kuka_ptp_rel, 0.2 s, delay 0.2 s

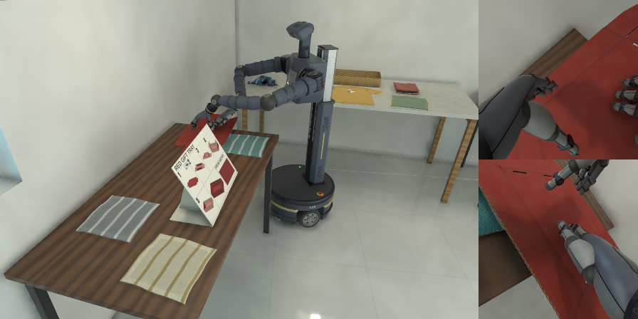R joints 80 19 -104 97 39 -69 89, 555 3 775, 1 1 -100, 100 8 1, 29, tips 56 104 74, 27 144 96, 5 151 105, -18 145 97, -40 123 85. L joints 78 20 -83 58 73 -49 10, 720 81 829, 0 0 -100, -87 50 0, 96, tips 15 13 123, 21 -106 124, 4 -106 125, -13 -107 121, -28 -102 104. Torso joints 615. Base. Camera 920 1997 1703, -19 -85 -50, -97 22 -1

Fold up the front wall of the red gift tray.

R: PTP_REL {A1 0.33, A2 0.54, A3 1.26, A4 4.42, A5 -0.33, A6 -3.65, A7 4.06}
R: GRIP(29.6)
R: SET_middle({middle_x -1.1, middle_y 5.3, middle_z -6.3})
L: PTP_REL {A1 -0.04, A2 -0.06, A3 0.00, A4 -0.14, A5 0.04, A6 0.04, A7 -0.09}
